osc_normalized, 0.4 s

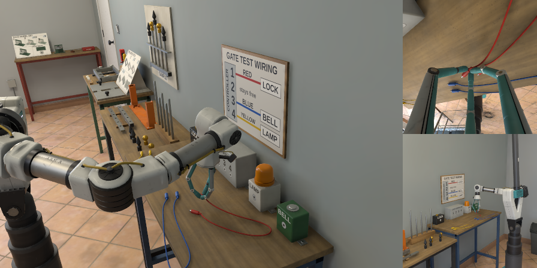R 628 -200 53, -11 18 -98, -75 -66 -4, 5, tips 0 -12 198, 4 5 197, -5 6 197. Base. Camera 390 -1188 720, 23 89 -39, 96 -27 -7

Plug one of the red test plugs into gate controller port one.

[-0.004, 0.196, 0.123, -0.016, -0.488, -0.478, 0.67, 0.000, 0.006, -0.002, -0.008, -0.006, -0.004, 0.012, -0.005, -0.005, 0.000, 0.000, 0.000]
